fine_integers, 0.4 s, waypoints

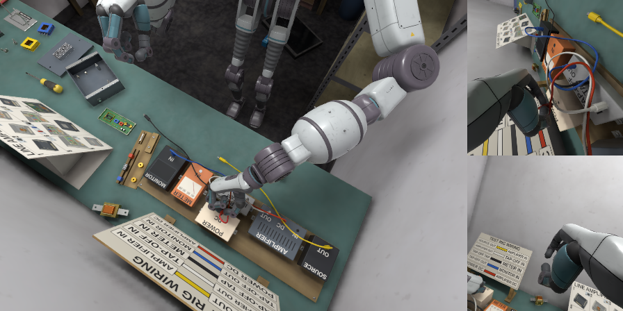R 683 -99 1234, 61 30 -73, 78 -5 63, 5, tips 24 40 133, 26 77 135, 9 54 93. L 886 197 917, 74 14 -66, -9 99 11, 0, tips 24 -44 133, 27 -69 136, 9 -56 78. Base. Camera 932 239 1650, -31 -11 -94, -40 92 3
68297,-9859,123412,18628,19684,10006,485,2448,4022,13317,2630,7680,13546,867,5416,9276,88612,19668,91732,-443,22928,1752,0,2430,-4399,13319,2719,-6920,13568,915,-5627,7817,0,0,0

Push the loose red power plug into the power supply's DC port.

68314,-9863,123401,18624,19688,10016,512,2451,4029,13320,2616,7731,13535,865,5434,9211,88949,19510,91089,-593,22990,1797,0,2482,-5069,13019,2822,-6245,13232,916,-5577,7860,3,-2,1
